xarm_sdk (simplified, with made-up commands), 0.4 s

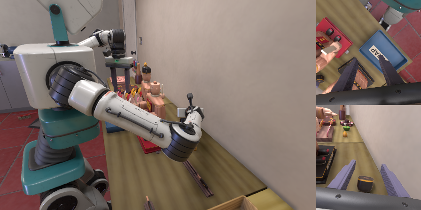R 627 -71 94, 51 78 -37, 84 -55 0, 68. L 305 76 237, 0 0 -100, -65 76 0, 57. Base. Camera -1 -704 518, 52 75 -41, 83 -56 1
right.set_servo_cartesian([627.1, -71.0, 94.0, 179.8, -68.6, 57.0])
right.set_gripper_position(453)
left.set_servo_cartesian([304.6, 76.2, 236.9, -179.8, 0.2, -139.6])
left.set_gripper_position(377)
base.move(0.0, 0.0, 0.0)

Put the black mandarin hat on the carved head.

right.set_servo_cartesian([627.2, -70.8, 75.7, 179.6, -68.6, 57.2])
left.set_servo_cartesian([304.5, 76.3, 236.9, -179.9, 0.2, -139.6])
